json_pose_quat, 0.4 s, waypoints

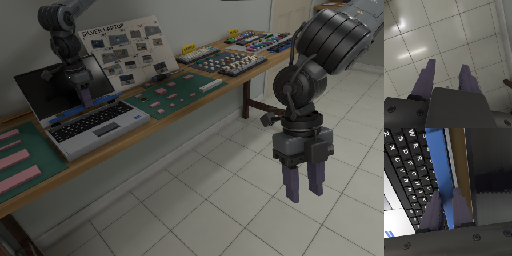R 560 -426 69, 0 0 -100, -27 -96 0, 19. L 647 334 69, 21 23 -95, 72 -69 0, 41. Base. Camera 1020 337 446, -69 -47 -55, -51 86 -8
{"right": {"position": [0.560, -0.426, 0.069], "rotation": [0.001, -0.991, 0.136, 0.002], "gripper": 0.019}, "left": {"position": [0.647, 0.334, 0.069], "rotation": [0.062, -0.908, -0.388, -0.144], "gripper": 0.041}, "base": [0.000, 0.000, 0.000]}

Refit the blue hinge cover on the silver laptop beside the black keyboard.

{"right": {"position": [0.571, -0.432, 0.065], "rotation": [0.000, -0.992, 0.128, 0.000], "gripper": 0.010}, "left": {"position": [0.646, 0.334, 0.069], "rotation": [0.062, -0.911, -0.382, -0.143]}}
